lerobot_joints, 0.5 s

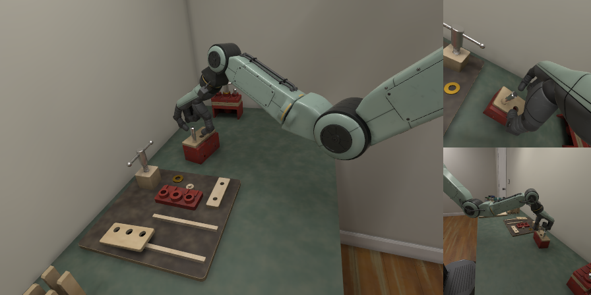R joints 28 37 76 9 -78 -15, 736 -288 917, -1 0 -100, 98 -21 -1, 33, tips 21 21 135, 22 92 136, 8 53 78, -13 51 70. Torso joints 639. Base. Camera 398 342 1302, 31 -78 -54, -94 -32 -9
{"j1.pos": 27.6, "j2.pos": 36.8, "j3.pos": 76.2, "j4.pos": 9.0, "j5.pos": -77.5, "j6.pos": -14.6, "grip.pos": 29, "thumb_x.pos": 21.3, "thumb_y.pos": 20.5, "thumb_z.pos": 135.4, "index_x.pos": 21.5, "index_y.pos": 92.1, "index_z.pos": 136.0, "middle_x.pos": 8.3, "middle_y.pos": 52.9, "middle_z.pos": 78.4, "ring_x.pos": -13.3, "ring_y.pos": 50.6, "ring_z.pos": 70.1, "t1.pos": 638.7, "forward.pos": 0.0, "left.pos": 0.0, "turn_left.pos": 0.0}

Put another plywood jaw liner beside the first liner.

{"j1.pos": 27.1, "j2.pos": 35.7, "j3.pos": 91.8, "j4.pos": 17.9, "j5.pos": -96.5, "j6.pos": -24.8, "grip.pos": 30, "thumb_x.pos": 20.3, "thumb_y.pos": 19.5, "thumb_z.pos": 134.4, "index_x.pos": 20.6, "index_y.pos": 92.3, "index_z.pos": 136.1, "middle_x.pos": 8.3, "middle_y.pos": 52.4, "middle_z.pos": 89.1, "ring_x.pos": -13.3, "ring_y.pos": 49.0, "ring_z.pos": 78.8, "t1.pos": 638.7, "forward.pos": -0.1, "left.pos": 0.0, "turn_left.pos": 0.0}
